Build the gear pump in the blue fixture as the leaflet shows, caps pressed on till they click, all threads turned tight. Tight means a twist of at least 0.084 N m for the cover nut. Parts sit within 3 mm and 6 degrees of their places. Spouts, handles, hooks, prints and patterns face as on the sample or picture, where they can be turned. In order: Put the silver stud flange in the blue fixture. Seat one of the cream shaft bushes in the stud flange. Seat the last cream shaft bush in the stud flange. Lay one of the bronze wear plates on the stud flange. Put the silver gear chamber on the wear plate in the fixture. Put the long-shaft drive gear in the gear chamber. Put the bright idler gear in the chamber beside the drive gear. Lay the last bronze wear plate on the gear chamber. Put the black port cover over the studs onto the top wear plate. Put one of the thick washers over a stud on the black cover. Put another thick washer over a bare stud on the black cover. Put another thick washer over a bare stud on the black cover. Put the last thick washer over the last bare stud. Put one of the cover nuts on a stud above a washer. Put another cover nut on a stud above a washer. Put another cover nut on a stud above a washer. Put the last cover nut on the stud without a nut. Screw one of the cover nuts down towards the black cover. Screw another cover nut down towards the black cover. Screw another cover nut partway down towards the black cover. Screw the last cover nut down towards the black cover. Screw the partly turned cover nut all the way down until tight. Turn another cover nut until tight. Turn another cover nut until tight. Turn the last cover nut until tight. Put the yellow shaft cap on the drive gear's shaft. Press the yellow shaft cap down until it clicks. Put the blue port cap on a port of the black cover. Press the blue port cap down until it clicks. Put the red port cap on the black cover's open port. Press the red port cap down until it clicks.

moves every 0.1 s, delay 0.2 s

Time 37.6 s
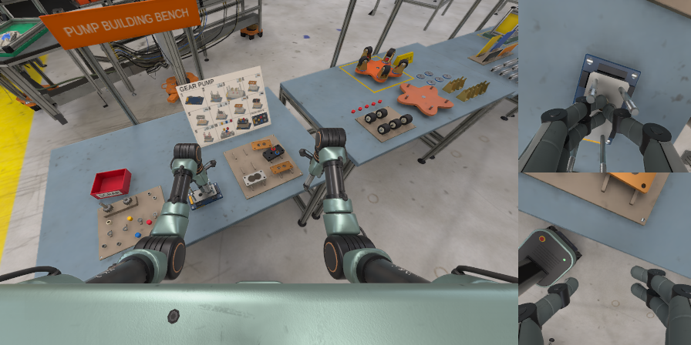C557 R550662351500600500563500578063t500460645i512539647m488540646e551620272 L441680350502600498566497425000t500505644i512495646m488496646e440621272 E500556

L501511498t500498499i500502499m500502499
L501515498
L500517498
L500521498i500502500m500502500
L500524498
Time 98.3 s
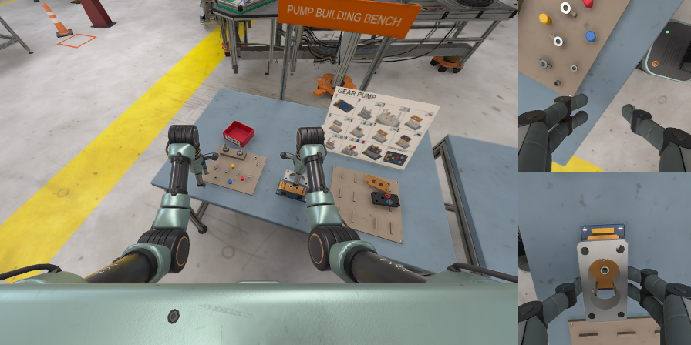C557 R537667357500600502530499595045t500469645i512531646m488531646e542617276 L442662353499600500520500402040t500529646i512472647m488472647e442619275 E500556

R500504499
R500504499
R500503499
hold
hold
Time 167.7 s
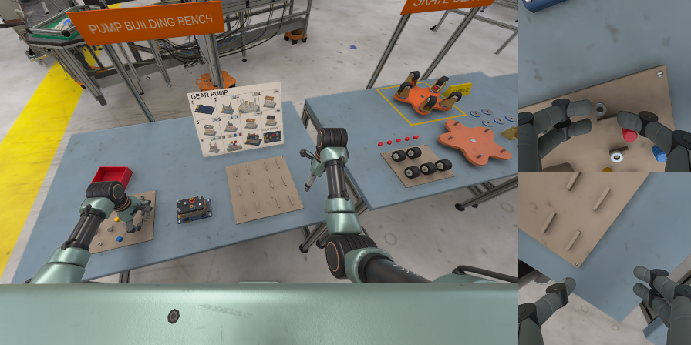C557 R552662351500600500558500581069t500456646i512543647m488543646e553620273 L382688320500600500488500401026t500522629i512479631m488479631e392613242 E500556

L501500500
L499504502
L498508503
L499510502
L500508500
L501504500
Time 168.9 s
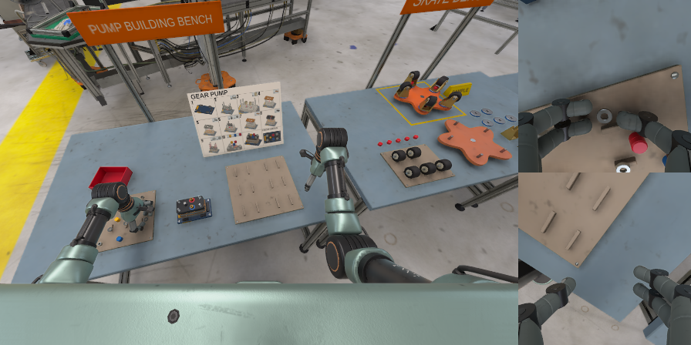C557 R551662351500600500558500581069t500456646i512543647m488543646e553620273 L381692321500600500488500401024t500521629i512480631m488480631e394615245 E500556

Lt500497500i500505500m500505500
Lt500497500i500505500m500505500
Lt500497500i500505500m500505500
Lt500496500i500505500m500505500
Lt500496500i500505500m500505500
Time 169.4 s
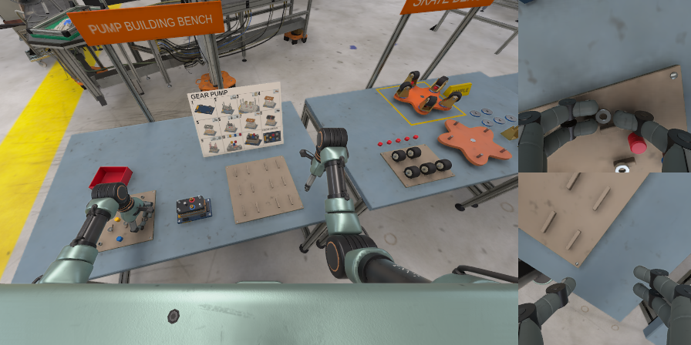C557 R551662351500600500558500581069t500456646i512543647m488543646e553620273 L381692321500600500488500401012t500517630i512487631m488487631e394615245 E500556

Lt500496500i500505500m500505500
Lt500500499i500501500m500501500
Lt500498498i500502498m500502498
Lt500497497m500503497
Lt500497498i500502498
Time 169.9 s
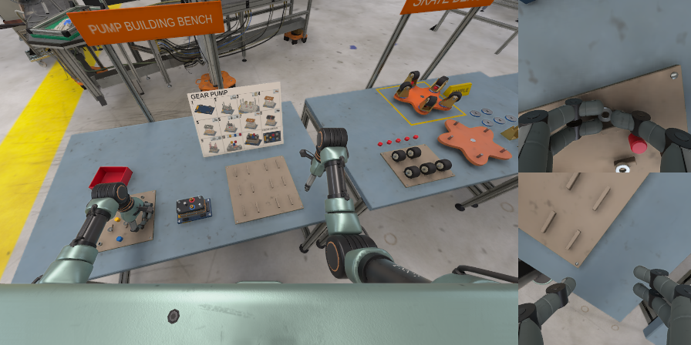C557 R551662351500600500558500581069t500456646i512543647m488543646e553620273 L381692321500600500488500401008t500515630i512491631m488491631e394615245 E500556

hold
Lt500497499
hold
hold
L499494499
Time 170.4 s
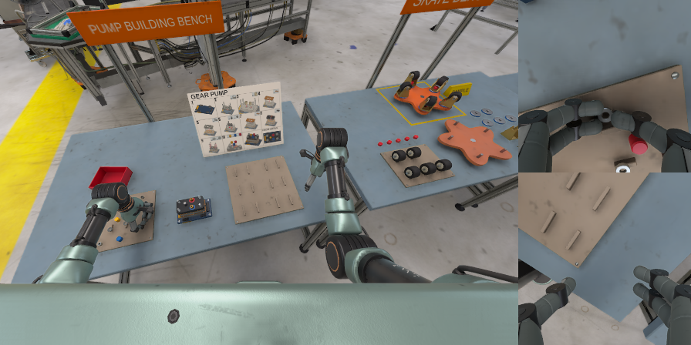C557 R551662351500600500558500581069t500456646i512543647m488543646e553620273 L381692321500600500488500401008t500515629i512491631m488491631e394615245 E500556

L500487499
L506476499500502500500m500502499
L516468501500505500500t500498499
L532464503500509500500
L546466505500512500500
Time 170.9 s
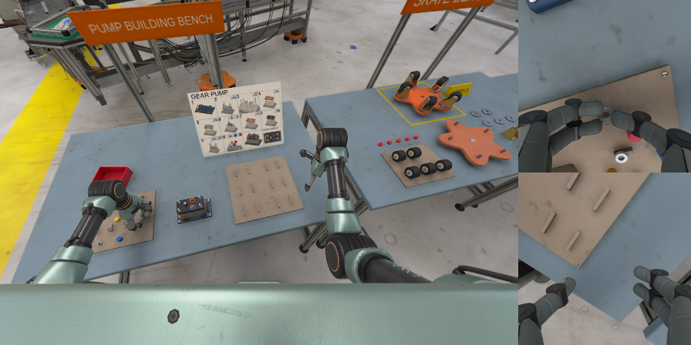C557 R552662351500600500558500581069t500456646i512543647m488543646e553620273 L384684322500600500485500401008t500515629i512491631m488491631e392613243 E500556

L553467506500512500500t500497499
L554468507500513500500
L557476507500516499500
L558486508500518499500
L560494507500517500500t500498499
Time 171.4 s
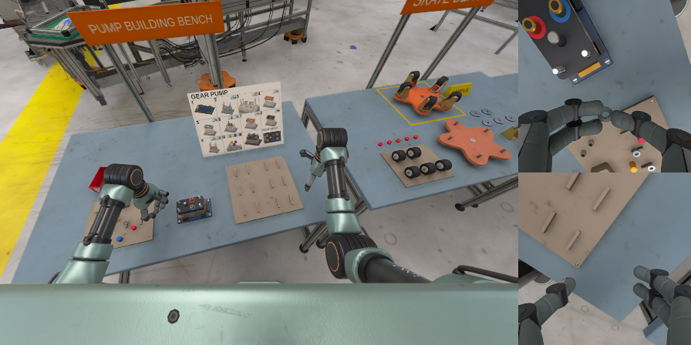C557 R552662351500600500558500581069t500456646i512543647m488543646e553620273 L409669325500600501463501407007t500515630i512491631m488491631e405620246 E500556

L561497508500515500500
L555499506499513500500i500501499
L544501505500512500500
L527506503500508500500
L511510501500504500500
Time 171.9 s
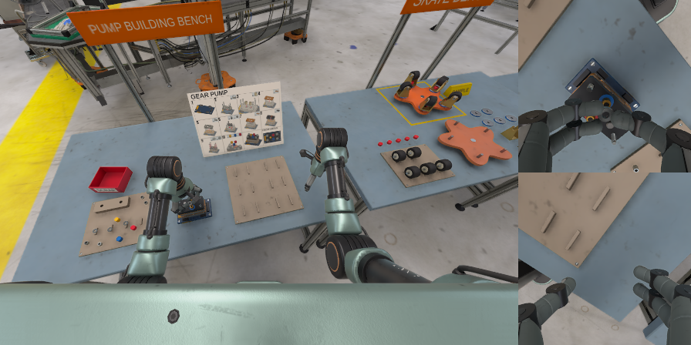C557 R551662351500600500558500581069t500456646i512543647m488543646e552620272 L438668329500600500438500421008t500515630i512491630m488491631e436627251 E500556

L502508499
hold
hold
hold
hold
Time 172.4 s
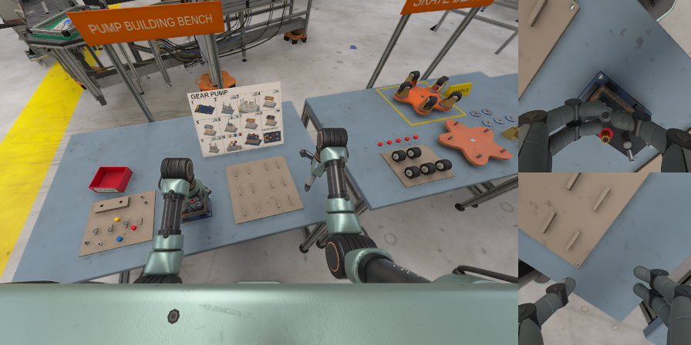C557 R551662351500600500558500581069t500456646i512543647m488543646e553620273 L440671329500600500437500422008t500515630i512491630m488491631e440627251 E500556

hold
L499499499
hold
L499500499
hold
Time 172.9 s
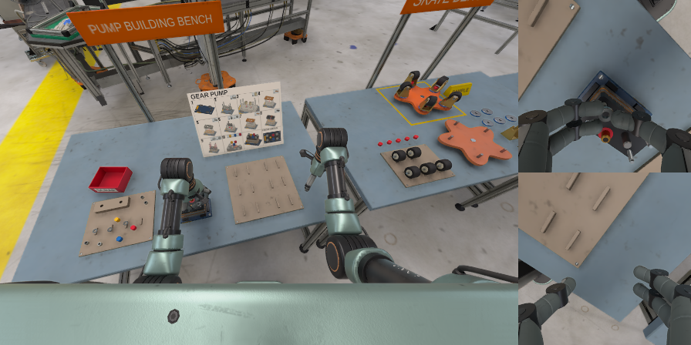C557 R551662351500600500558500581069t500456646i512543647m488543646e553620273 L440671329500600500437500422008t500515630i512491630m488491631e440627251 E500556

hold
hold
L500499499500500501500
L500499499499500502500
L501500500499500503500
L502500500498500504500
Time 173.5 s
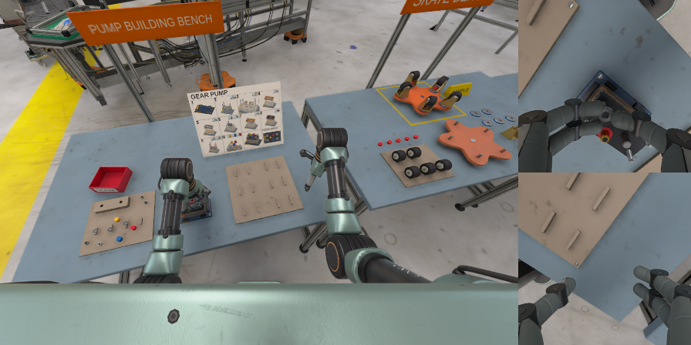C557 R551662351500600500558500581069t500456646i512543647m488543646e553620273 L440671329499600499437499422008t500515630i512491630m488491631e441627251 E500556

L502500500498500504500
L502501500498500504500
L501503499
L501504499
L500505499
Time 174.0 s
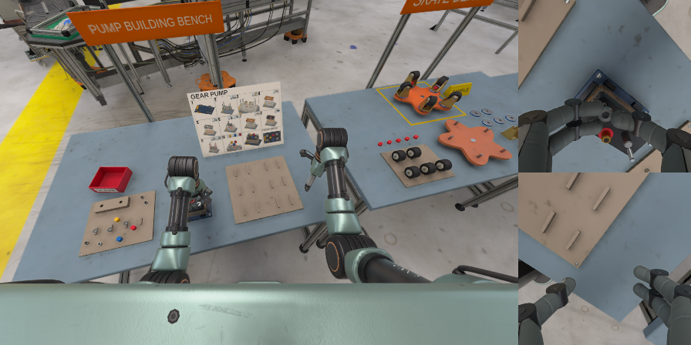C557 R551662351500600500558500581069t500456646i512543647m488543646e552620272 L440672330493600496437493422008t500515630i512491630m488491631e445627253 E500556

L500505499
L500505499
L500505499
L500504499i500501500m500501499
Lt500499500i500501500m500501500
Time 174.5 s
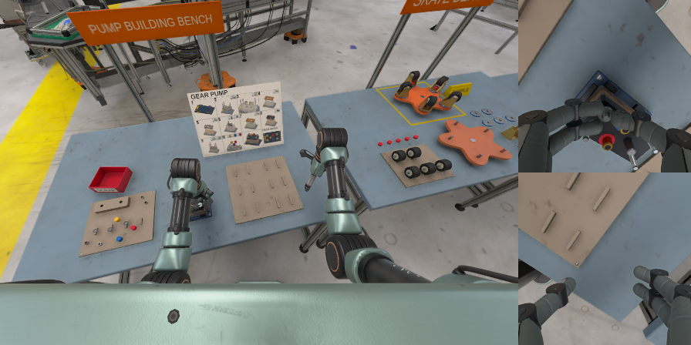C557 R551662351500600500558500581069t500456646i512543647m488543646e552620273 L440675330493600496437493422008t500515630i512491630m488491631e445627253 E500556

Lt500501500i500499500m500499500
Lt500503500i500497500m500497500
Lt500504500i500496500m500496500
Li500493500m500493500
Lt500501500
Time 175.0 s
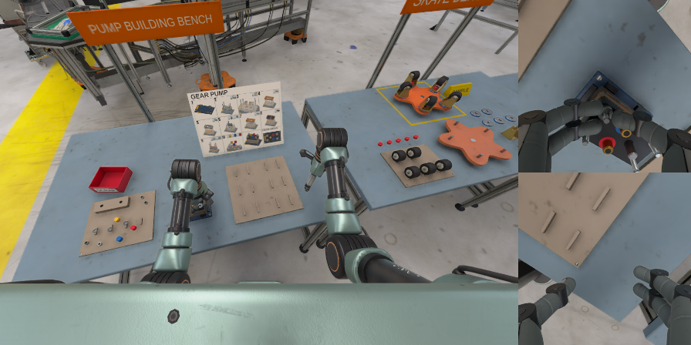C557 R551662351500600500558500581069t500456646i512543647m488543646e552620273 L440675330493600496437493422013t500518630i512488630m488488631e445627253 E500556

hold
hold
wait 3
L500494499
L499488499t500503500i500496500m500496500
L497482498501500499500t500504500
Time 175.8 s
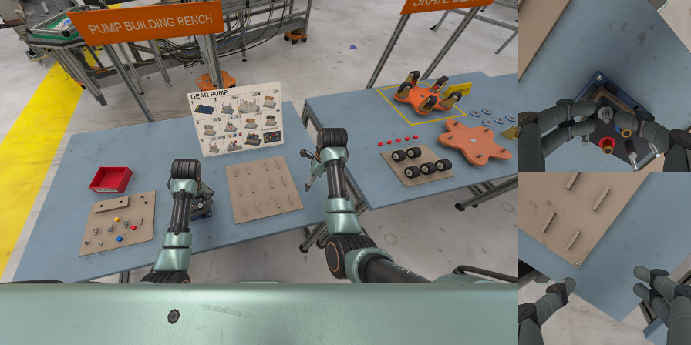C557 R551662351500600500558500581069t500456646i512543647m488543646e552620273 L440675330493600496437493422019t500519630i512483630m488483631e445627253 E500556

L493481498501501498500i500496500m500496500
L485487496502502496500
L474493495503504494500
L458498491502506495500
L445499490501507498500
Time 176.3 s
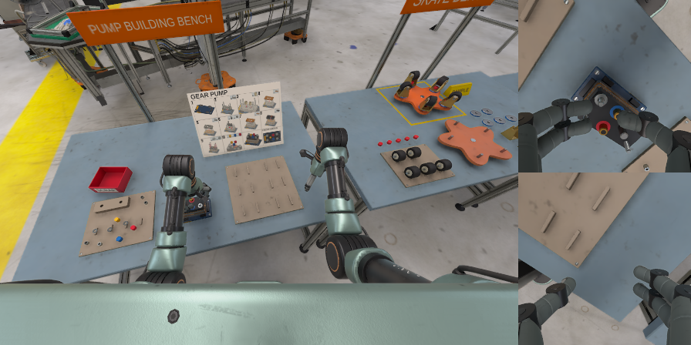C557 R551662351500600500558500581069t500456646i512543647m488543646e552620272 L436668329497600499436497424027t500522630i512479631m488479631e435627251 E500556

L439502489500508499500
L437504489500510500500
L440510489500509500500
L440515489500508500500
L441519490500508500500
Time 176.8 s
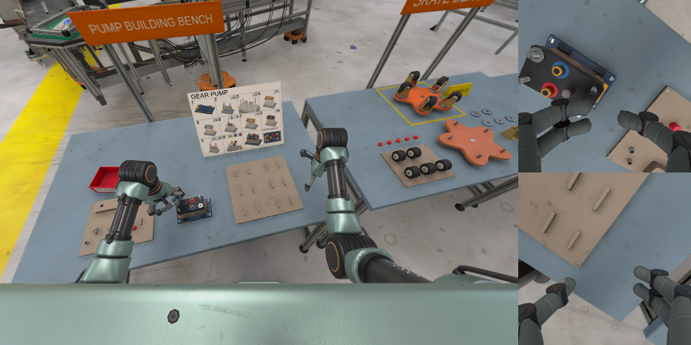C557 R552662351500600500558500581069t500456646i512543647m488543646e553620273 L405670324500600500424500435027t500522630i512478631m488478631e402619245 E500556

L440520490500508500500
L442520490501508500500
L444518490501508500500
L450517490500508501500
L459516492500507501500
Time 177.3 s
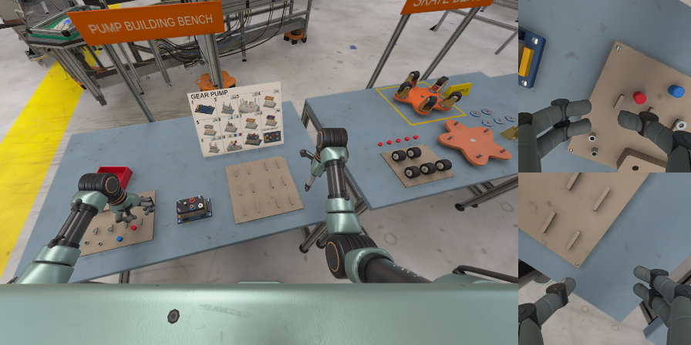C557 R552662351500600500558500581069t500456646i512543647m488543646e553620273 L378680320501600500417501445027t500522630i512478631m488478631e385607241 E500556

L475515495
L489512497
L498507498
hold
hold
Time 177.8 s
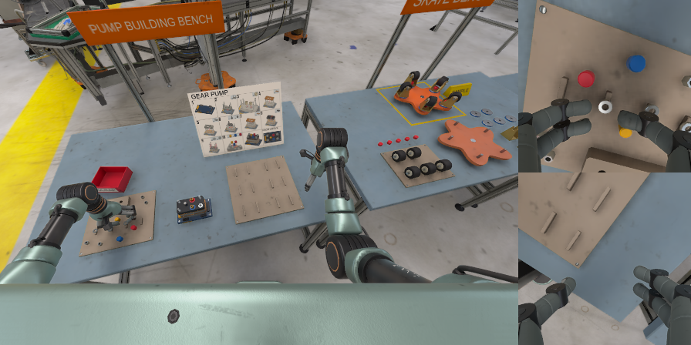C557 R552662351500600500558500581069t500456646i512543647m488543646e553620273 L363688317500600500413500451027t500522630i512478631m488478631e384606244 E500556

hold
hold
hold
L503498499
hold
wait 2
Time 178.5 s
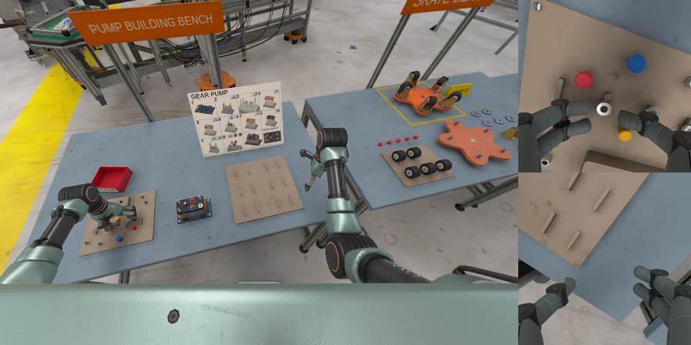C557 R552662351500600500558500581069t500456646i512543647m488543646e553620273 L363688317500600500413500451027t500522630i512478631m488478631e384606244 E500556

L501502498
L501505498
L501507498
L501506499
hold
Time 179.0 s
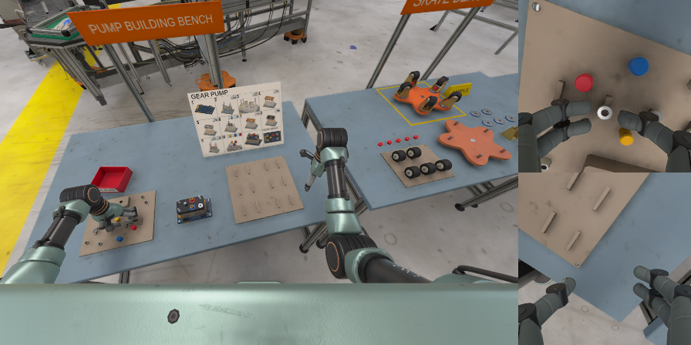C557 R552662351500600500558500581069t500456646i512543647m488543646e553620273 L363690317500600500413500451027t500522630i512478631m488478631e385607244 E500556

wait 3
L501499499
Lt500493500i500505500m500505500
hold
Li500505500m500505500
Lt500497500i500505500m500505500
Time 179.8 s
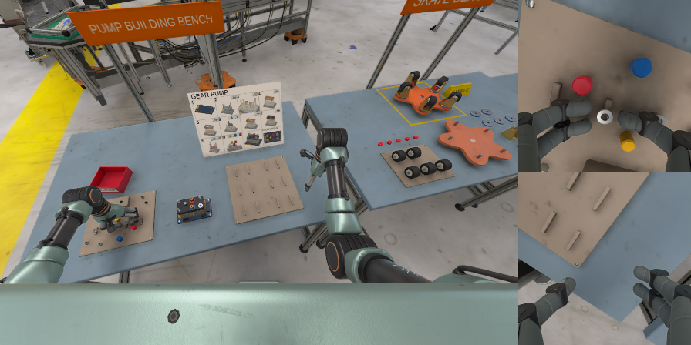C557 R552662351500600500558500581069t500456646i512543647m488543646e553620273 L363691317500600500413500451019t500518630i512482631m488481631e386608244 E500556

Li500505500m500505500
Lt500498500i500505500m500505500
Lt500497500i500505500m500505500
Lt500496500i500505500m500505500
Lt500500499i500501500m500501499
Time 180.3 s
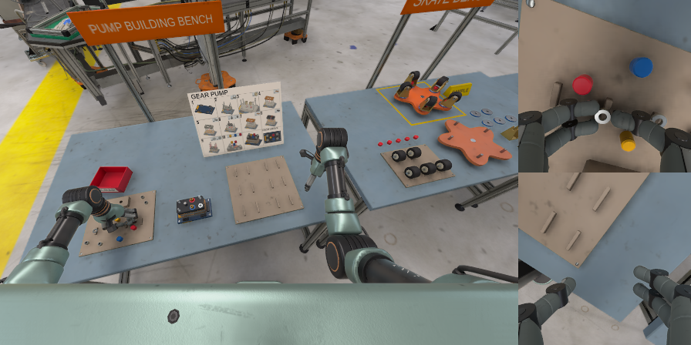C557 R552662351500600500558500581069t500456646i512543647m488543646e553620273 L363691317500600500413500451010t500515630i512488631m488487631e386608244 E500556

Lt500499498i500501499m500502499
L500499499t500498497i500502498m500502498
hold
Lt500497499i500503499m500504499
Lm500504498
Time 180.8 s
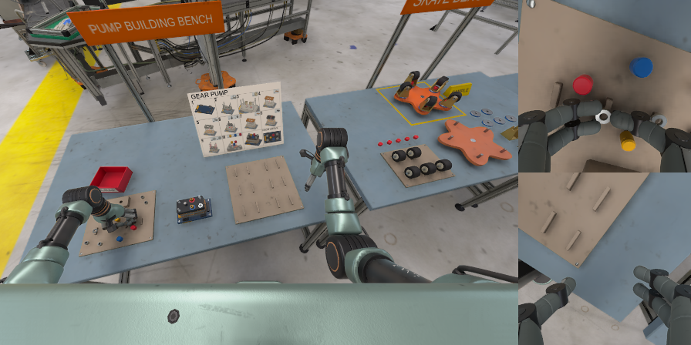C557 R552662351500600500558500581069t500456646i512543647m488543646e553620273 L363691317500600500413500451008t500514629i512489630m488489631e385608244 E500556

hold
Li500502499
hold
L501496499
L501492499
L501488499
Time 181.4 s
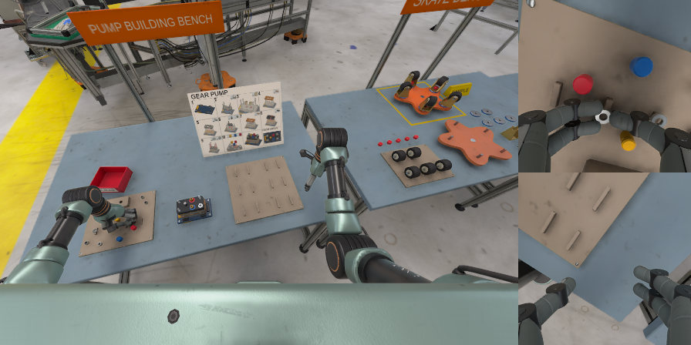C557 R552662351500600500558500581069t500456646i512543647m488543646e553620273 L363691317500600500413500451007t500514629i512490630m488489631e385607244 E500556

L502486499t500497499i500502499
L505484500500499500500m500502500
L510484501500497500500
L520483504500494500500t500497498
L535483508500490500500
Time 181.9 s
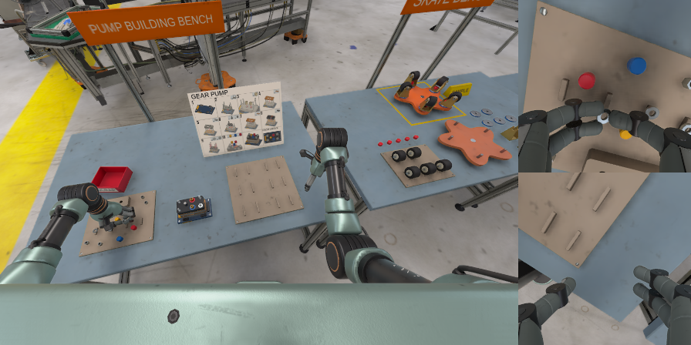C557 R552662351500600500558500581069t500456646i512543647m488543646e553620273 L365685317500600500414500450005t500513630i512491630m488491630e383605242 E500556

L548481512500486500500
L557478515500482500500
L561477516500481500500
L563477516500481500500
L564478517500480499500
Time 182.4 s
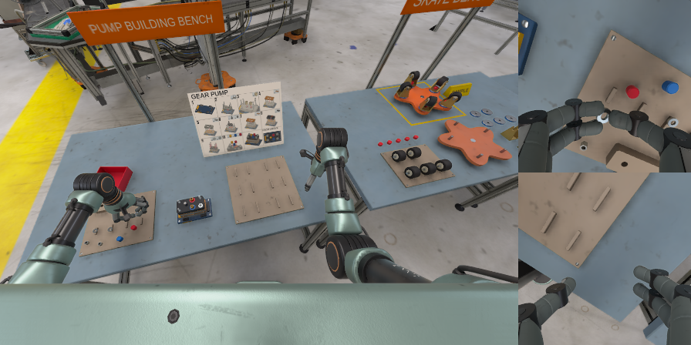C557 R552662351500600500558500581069t500456646i512543647m488543646e553620273 L388675324500600500429500430005t500513630i512491630m488491630e391612244 E500556

L565481517500478499500
L565487517500478500500
L567493517500480500500
L564497516500482500500
L557500514500483500500
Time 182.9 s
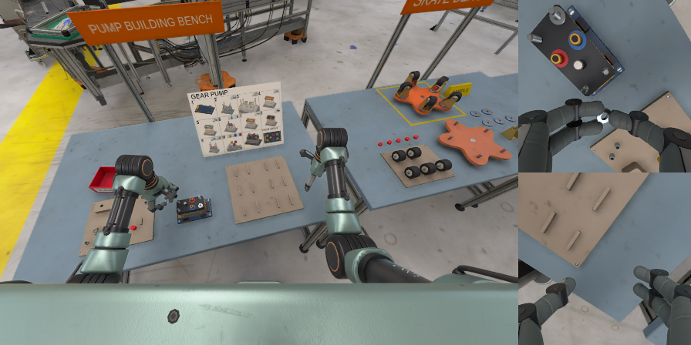C557 R552662351500600500558500581069t500456646i512543647m488543646e553620273 L417668332500600500456500410005t500513630i512491630m488491630e420624254 E500556

L540504510500488500500
L522510505500493500500
L506510501
L500506499
hold
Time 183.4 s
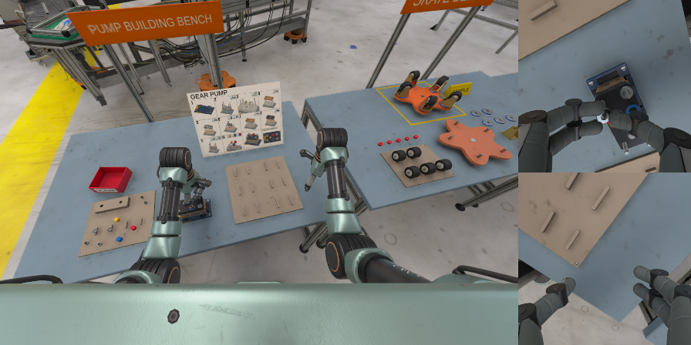C557 R551662351500600500558500581069t500456646i512543647m488543646e552620272 L438670338499600500476500403005t500513630i512491630m488491630e438625259 E500556

hold
hold
hold
hold
L499499499t500496497i500501500
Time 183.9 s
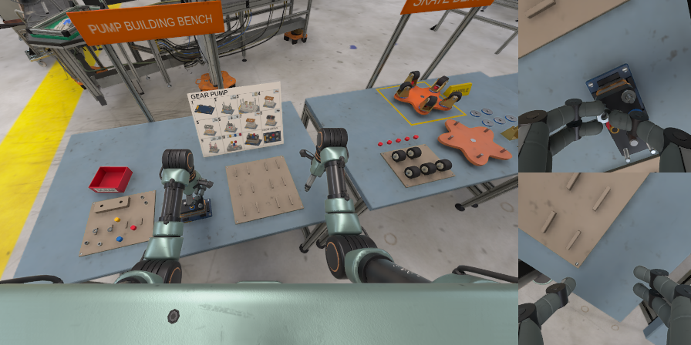C557 R551662351500600500558500581069t500456646i512543647m488543646e552620272 L438671338500600500476500403005t500513630i512491630m488491630e438625259 E500556

hold
L499499499
hold
hold
L500499499499500500500
L500499499498500500500
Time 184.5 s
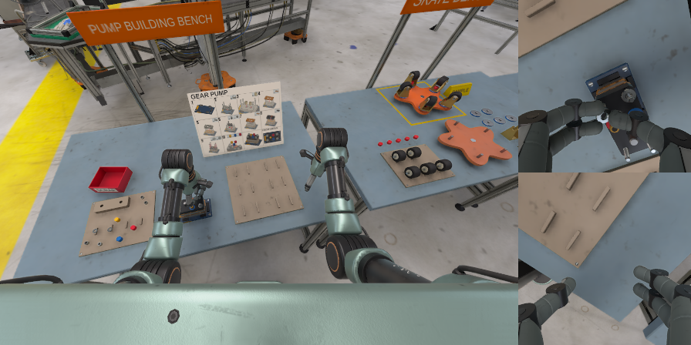C557 R551662351500600500558500581069t500456646i512543647m488543646e553620272 L438671338500600500476500403005t500513630i512491630m488491630e438625259 E500556

L500499499497500501500
L500499499497500501500
L501499500496500501500
L500499500495500501500
L500499500495500501500
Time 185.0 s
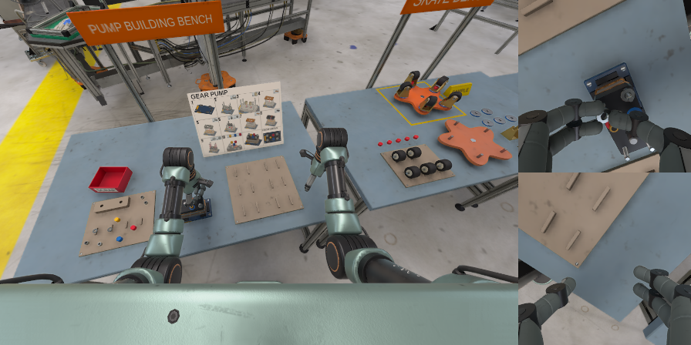C557 R551662351500600500558500581069t500456646i512543647m488543646e553620272 L438671338499600495476495403005t500513630i512491630m488491630e439625262 E500556

L500500499495500501500
L501499499495500501500
L500499499495500501500
L500499499495500501500
L500499499494500501500
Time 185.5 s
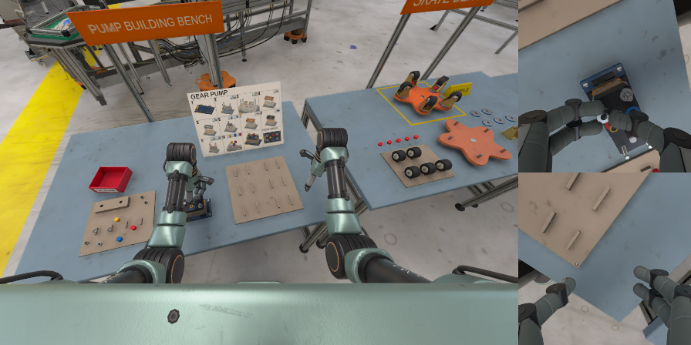C557 R551662351500600500558500581069t500456646i512543647m488543646e553620272 L438671338497599486476486404005t500513630i512491630m488491630e440623267 E500556

L500499499494500501500
L500499500495500501500
L500499500495500501500
L500499500495500501500
L500499499495500501500
